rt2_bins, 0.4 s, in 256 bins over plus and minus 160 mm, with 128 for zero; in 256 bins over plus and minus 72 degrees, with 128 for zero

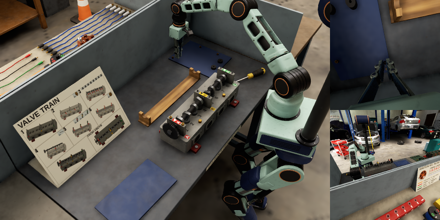R 599 -307 52, -1 1 -100, 23 97 1, 9. Base. Camera 159 1109 1140, 24 -65 -72, -94 -34 0

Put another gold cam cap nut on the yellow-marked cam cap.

0 97 172 156 128 127 175 254 128 128 128
